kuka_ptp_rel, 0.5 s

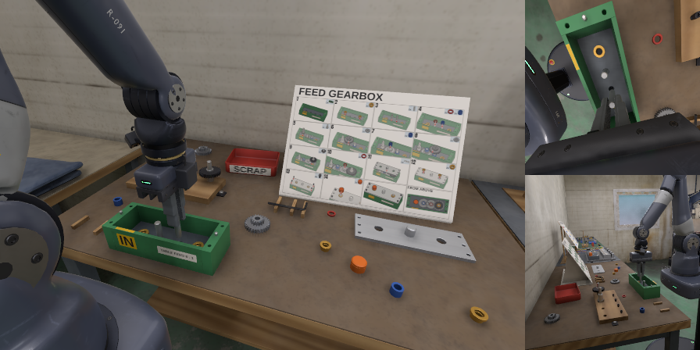R joints 3 18 125 0 36 87, 322 -12 82, 1 0 -100, 100 1 1, 11. Torso joints 542. Base. Camera -19 -273 394, 85 24 -48, 28 -96 2

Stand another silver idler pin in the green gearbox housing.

PTP_REL {A1 -0.32, A2 2.39, A3 0.92, A4 0.00, A5 -3.31, A6 0.32}
GRIP(0.0)
